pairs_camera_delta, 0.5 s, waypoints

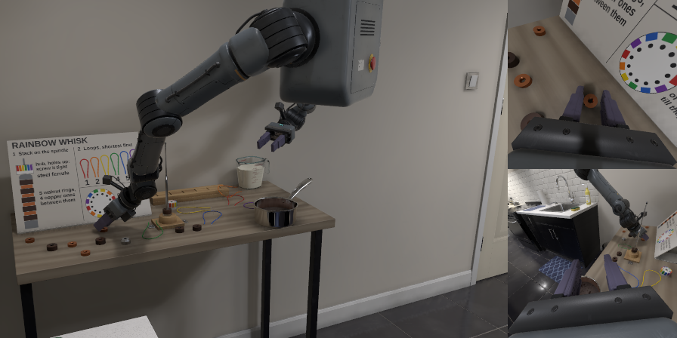R 44 -80 1706, -49 49 -72, -87 -21 45, 43. L -474 171 1590, -70 59 40, 32 -25 91, 33. Base. Camera 617, 2 -96 -26

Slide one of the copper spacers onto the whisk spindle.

R: position x=+0 y=+0 z=+0 | L: position x=+1 y=-4 z=-2 rotation rx=+0.1 ry=+0.2 rz=+0.2 grip=-33 | base forward=+0 left=+0 turn_left=+0.0
